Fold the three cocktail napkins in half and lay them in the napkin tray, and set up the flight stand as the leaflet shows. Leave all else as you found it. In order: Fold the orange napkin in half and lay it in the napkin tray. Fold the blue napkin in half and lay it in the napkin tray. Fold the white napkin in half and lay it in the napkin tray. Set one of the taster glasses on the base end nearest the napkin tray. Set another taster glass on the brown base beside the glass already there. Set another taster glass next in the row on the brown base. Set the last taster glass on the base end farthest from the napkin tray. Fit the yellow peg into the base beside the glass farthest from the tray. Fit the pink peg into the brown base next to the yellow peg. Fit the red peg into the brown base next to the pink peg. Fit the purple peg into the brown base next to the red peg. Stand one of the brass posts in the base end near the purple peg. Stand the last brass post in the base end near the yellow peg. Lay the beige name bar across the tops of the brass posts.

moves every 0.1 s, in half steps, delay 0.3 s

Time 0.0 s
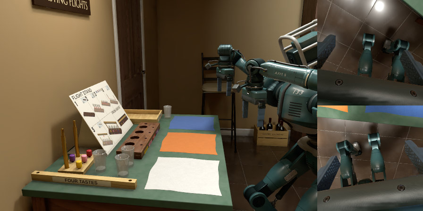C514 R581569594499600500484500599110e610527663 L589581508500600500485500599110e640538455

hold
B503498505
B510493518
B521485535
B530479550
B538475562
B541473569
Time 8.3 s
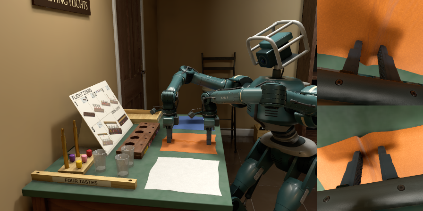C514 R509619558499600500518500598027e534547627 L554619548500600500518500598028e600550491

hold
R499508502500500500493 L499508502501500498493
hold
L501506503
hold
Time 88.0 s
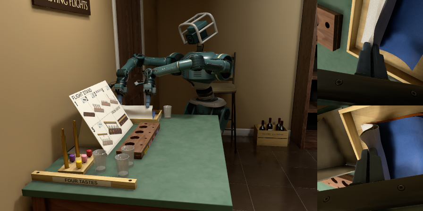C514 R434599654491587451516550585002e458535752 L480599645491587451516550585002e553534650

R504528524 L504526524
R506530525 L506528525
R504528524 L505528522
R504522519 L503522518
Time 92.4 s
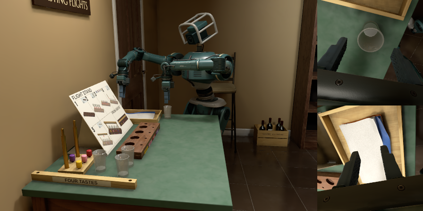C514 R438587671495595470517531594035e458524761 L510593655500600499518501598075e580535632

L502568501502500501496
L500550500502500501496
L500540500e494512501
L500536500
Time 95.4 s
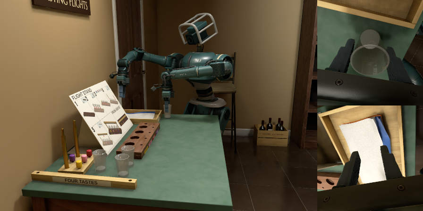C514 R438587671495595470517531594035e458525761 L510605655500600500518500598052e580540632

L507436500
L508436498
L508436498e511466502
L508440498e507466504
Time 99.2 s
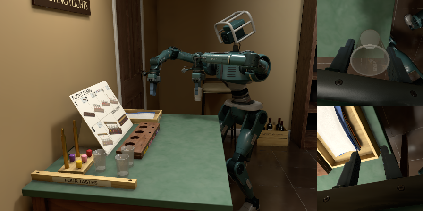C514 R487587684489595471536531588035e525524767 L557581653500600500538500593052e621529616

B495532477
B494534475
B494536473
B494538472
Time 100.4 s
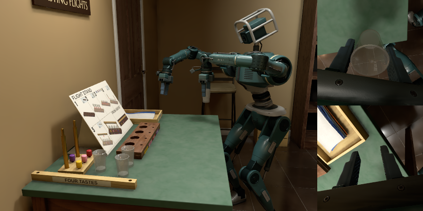C514 R505587684483595474554531578035e560524757 L567581638500600500557500582052e622529589

B494535474
B494533475
B495531477
B495528480
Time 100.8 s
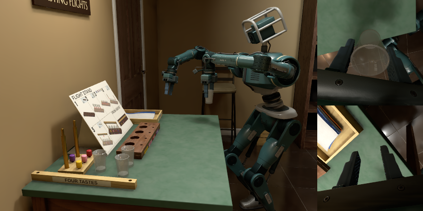C514 R512587682481595476560531574035e573524751 L570581632500600500563500578052e621529578

B496525482
B496521484
B497518487
B497514490
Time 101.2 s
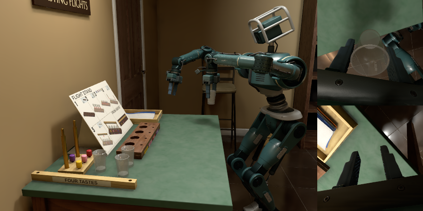C514 R518587681479595477565531569035e583524746 L572581627500600500568500573052e619529570

B498510492
B499506495
hold
B500502499
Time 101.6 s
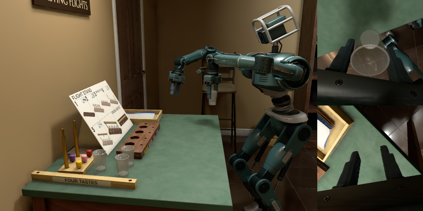C514 R521587680478595478568531567035e589524742 L573581624500600500571500570052e618529565

B500503498
B500505496
B500507494
B500509492
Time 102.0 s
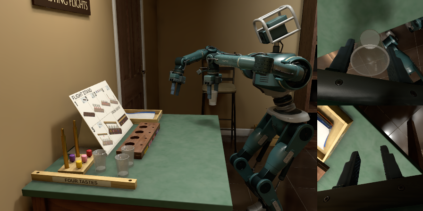C514 R522587680478595478568531566035e590524741 L573581623500600500572500570052e617529564

B500511491
B501514489
B501516488
B501517486
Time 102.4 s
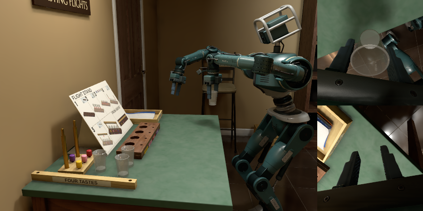C514 R522587680478595479569531565035e592524740 L572581623500600500573500568052e616529562

B500519485
B501521483
B501523481
B501524480
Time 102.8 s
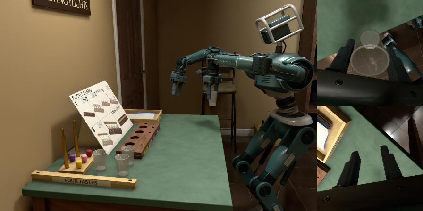C514 R523587679477595479572531563035e595524737 L572581620500600500575500566052e613529559

B501526478
B501527477
B501529476
B501531475
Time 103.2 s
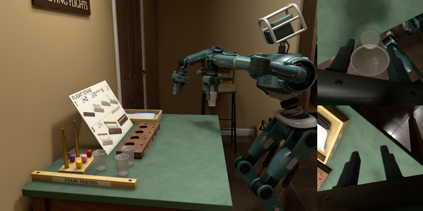C514 R526587678476595481575531558035e601524731 L570581616500600500579500561052e607529552

B502532474
B502534472
B502535471
B501536470
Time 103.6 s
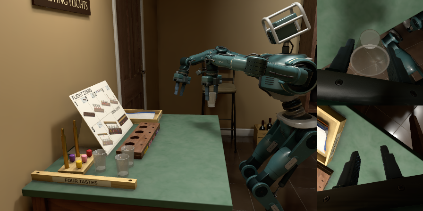C514 R528587677475595482579531553035e606524726 L569581613500600500583500556052e602529547

B502537470
B502538469
B502539468
B502539468
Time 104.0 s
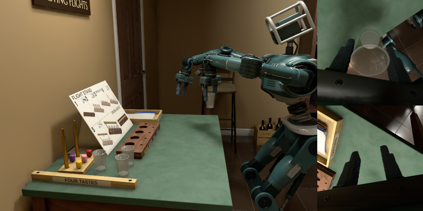C514 R531587676473595485583531546035e614524715 L566581607500600500588500548052e591529537

B502540467
B502541466
B502542466
B502542466
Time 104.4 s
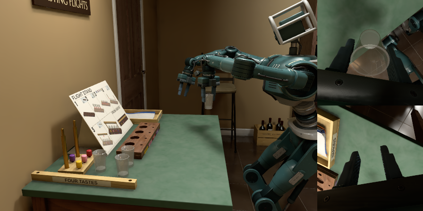C514 R534587673472595487587531538035e620524705 L562581602500600500592500540052e581529530

B502542465
B503542465
B503542465
B502542465
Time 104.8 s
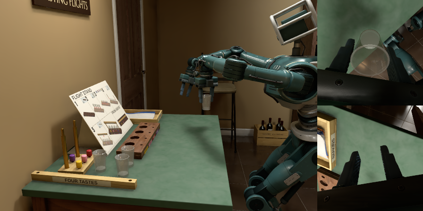C514 R536587671471595490590531530035e625524697 L558581598500600500595500532052e573529525

B502543465
B502543465
B502542466
B502541466
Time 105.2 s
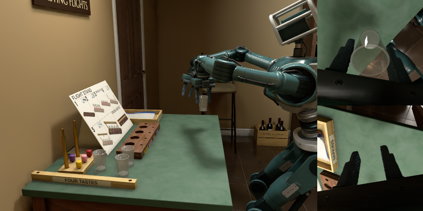C514 R539587668470595493593531521035e630524685 L553581593500600500598500522052e560529519

B502541466
B502540467
B502540468
B502539468
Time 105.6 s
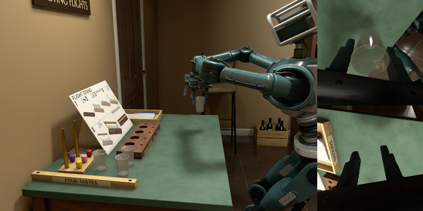C514 R542587665469595496595531510035e634524669 L548581589500600500599500511052e544529514

B502538468
B502536470
B502536471
B502535472
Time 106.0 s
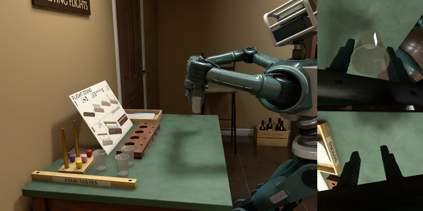C514 R544587662469595499595531502035e636524661 L543581586500600500600500502052e535529512

B502534472
B502532474
B501530475
B501529476
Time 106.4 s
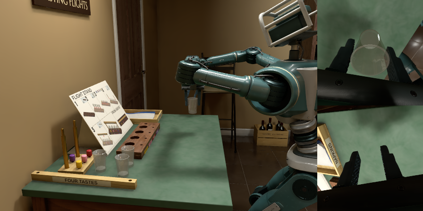C514 R545587658469595502595531493035e637524647 L537581583500600500600500493052e521529510

B501527477
B501526479
B501524480
B501523481
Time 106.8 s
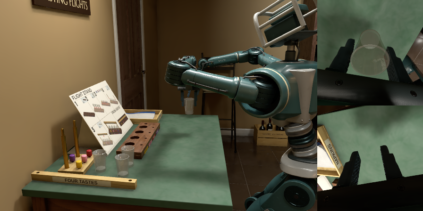C514 R546587656469595504594531487035e637524640 L533581581500600500599500486052e514529509

B501521483
B501519485
B501516486
B500514488
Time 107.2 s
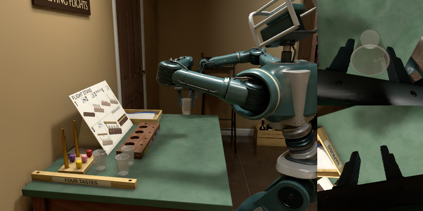C514 R547587654470595506593531481035e636524633 L530581580500600500598500481052e506529509

B500513489
B500511491
B500509493
B500507495
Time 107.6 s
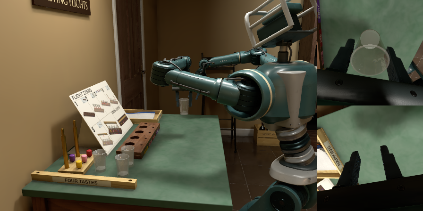C514 R547587653470595507592531478035e636524628 L527581579500600500597500476052e500529510

B500505496
hold
hold
hold
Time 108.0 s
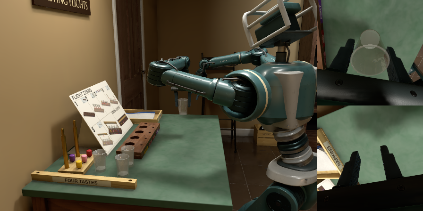C514 R548587652470595508592531475035e635524624 L525581579500600500597500474052e497529510

L466506509500498500500
L431512520500496500500
L413516526500496500500
L416514528500496500500
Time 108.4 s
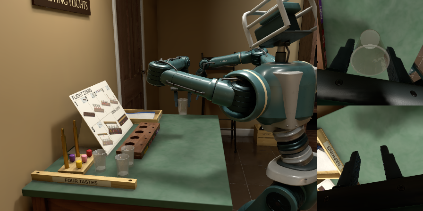C514 R548587652470595508592531475035e635524624 L525581579500600500597500474052e497530510

L418512526
L416512525502496501500e505506515
L416514525502496501500
L416514525502496501500
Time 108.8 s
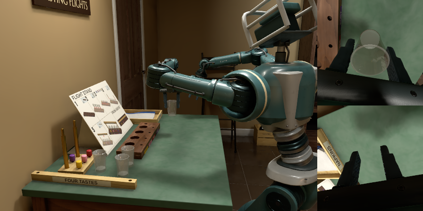C514 R548587652470595508592531475035e635524624 L508584584501600500597499477052e497534511

L418514526502496501500
L419514527501496503500
L433522520
L449530513500498500500
